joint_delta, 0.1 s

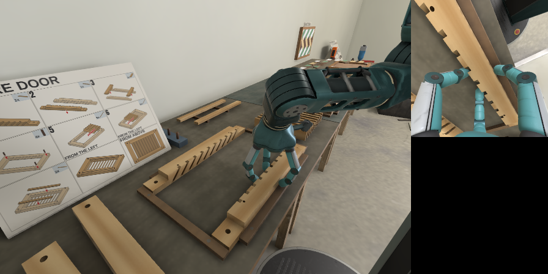R joints -50 -12 104 -39 -106 -74, 258 104 28, 1 -1 -100, -46 89 -2, 52, tips 0 -31 151, 34 20 153, -28 16 152. Torso joints 811. Base. Camera 134 512 357, 54 -69 -48, -80 -61 -2

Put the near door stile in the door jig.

R500500500500500500513t500489500i506504499m492505500 B500500500
